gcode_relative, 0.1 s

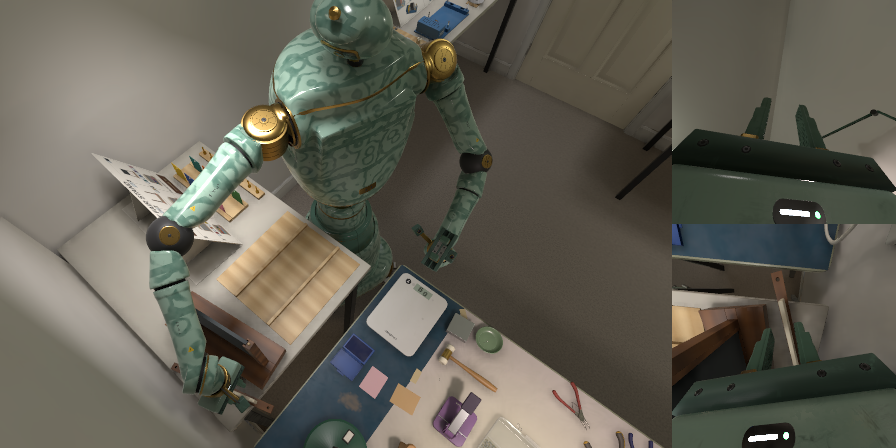R 448 -577 98, 11 10 -99, 62 -79 -1, 30. L 444 9 297, 19 -41 89, 36 -82 -45, 36. Base. Camera 686 -426 1156, -43 25 -87, 51 86 0

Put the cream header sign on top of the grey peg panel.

T1 G91 G1 X0.2 Y-0.3 Z-4.7
